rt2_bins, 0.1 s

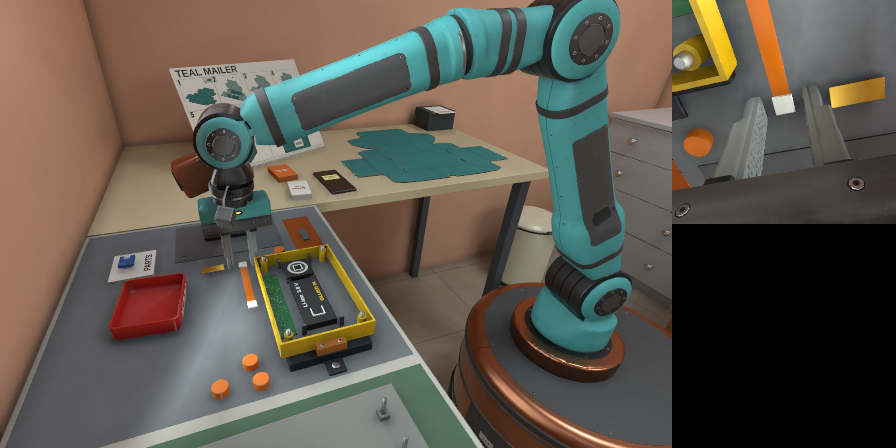R 744 415 12, -1 0 -100, 77 63 -1, 28. Base. Camera 414 875 395, 28 -83 -49, -94 -33 2

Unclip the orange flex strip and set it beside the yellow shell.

0 128 128 136 128 128 128 191 128 128 128
